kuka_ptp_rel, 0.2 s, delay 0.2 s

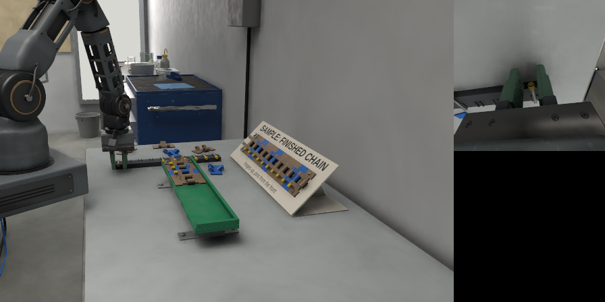R joints -14 34 130 1 16 -47, 384 83 27, 0 0 -100, -87 49 0, 22. Torso joints 584. Base. Camera -300 -1019 459, 70 65 -29, 69 -72 2

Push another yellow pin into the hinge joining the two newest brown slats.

GRIP(0.0)
